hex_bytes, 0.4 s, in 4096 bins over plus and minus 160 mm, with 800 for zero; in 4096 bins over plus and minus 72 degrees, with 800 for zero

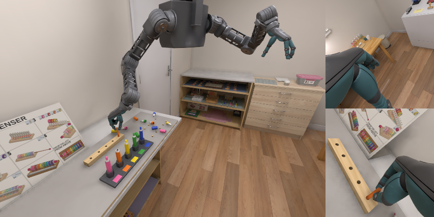R -277 477 731, 1 100 -1, -100 1 -7, 0, tips 15 35 124, 16 56 126, 6 44 74, -10 40 66. L 604 93 831, 0 100 0, -56 0 83, 96, tips 15 12 123, 21 -106 124, 4 -106 125, -13 -107 122. Base. Camera 570, -1 43 90, 100 1 0

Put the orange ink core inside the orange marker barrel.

81F7F56B3800800800FE980C82C80180A7DD7FF8018027C38007FF7D5800800800800800800000800800800800800800800800800800800800800800800
